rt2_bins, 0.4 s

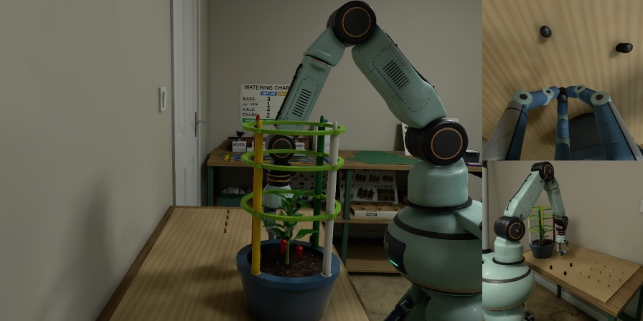R 383 25 846, 1 0 -100, -62 79 0, 12, tips 0 -14 146, 12 7 146, -12 7 145. Base. Camera 458 1079 1257, 2 -98 -19, -100 -3 2

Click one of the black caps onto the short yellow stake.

0 162 130 197 129 129 121 255 128 127 128 128 128 128 128 128 128 128 128 128
